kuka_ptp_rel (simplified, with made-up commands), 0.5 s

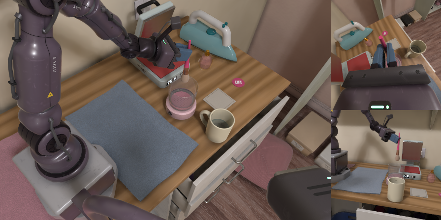R joints -2 15 6 133 -131 42 -28, 435 -33 287, 83 -39 -40, -42 -91 0, 9. Camera -37 -370 792, 45 38 -81, 68 -73 3

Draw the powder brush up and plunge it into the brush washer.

PTP_REL {A1 0.28, A2 4.53, A3 0.42, A4 0.60, A5 -3.85, A6 3.85, A7 4.87}
GRIP(1.3)
